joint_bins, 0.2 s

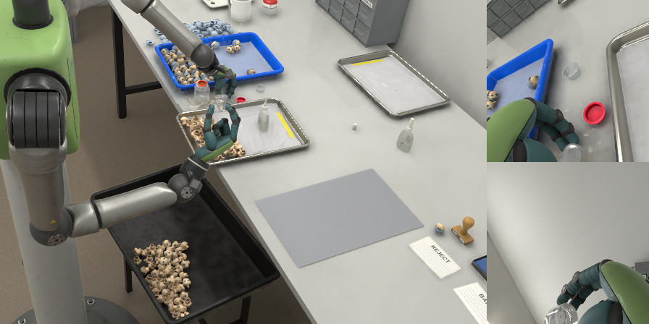R joints -6 -8 -16 96 150 -44 -15, 460 2 315, 0 50 87, 100 2 -1, 24, tips 15 26 125, 24 65 125, 6 66 126, -10 43 56, -22 42 51. L joints 73 56 -115 76 38 -42 96, 586 475 15, 0 1 -100, -81 -59 0, 22, tips 15 -28 124, 24 -64 125, 7 -65 126, -10 -43 56, -22 -42 51. Camera 161 -1213 1233, 22 72 -65, 97 -22 8

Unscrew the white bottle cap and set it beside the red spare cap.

128 128 128 128 128 128 128 24 128 128 128 128 128 128 128 128 128 128 128 128 128 128 128 129 129 128 129 129 127 127 61 128 134 129 128 124 129 128 124 129 128 128 128 128 128 128
